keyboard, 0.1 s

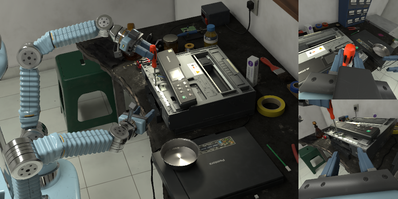R -97 1134 1376, 40 24 88, 91 0 -42, 48. L -61 1022 1599, 83 37 -43, -46 1 -89, 27. Camera 1298, -4 62 79, 100 7 0

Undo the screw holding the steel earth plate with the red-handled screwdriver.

L> q6 x27
